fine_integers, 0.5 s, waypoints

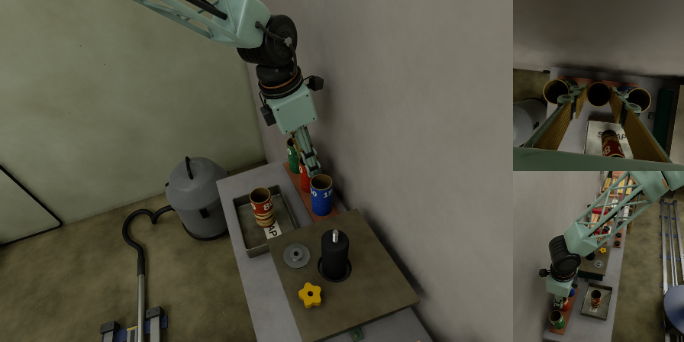R 925 430 114, 19 0 -98, 0 -100 0, 49. Base. Camera 743 -104 659, 6 71 -70, 95 -24 -17
92491,43019,11411,-31263,-30,-3019,4917,0,0,0

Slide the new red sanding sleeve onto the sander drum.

92120,41504,30818,-31269,-31,-3017,4719,2,-18,0
